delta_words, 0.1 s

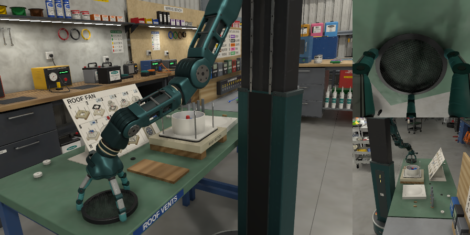R -214 416 664, 0 100 0, 99 0 11, 148, tips 0 -84 152, 73 42 152, -73 42 152. Base. Camera 1233, -2 26 97, 100 6 0

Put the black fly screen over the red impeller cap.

R right 1 up 24 away 11 cw 1 close 11t500512503i480489505m520489505 B500500500
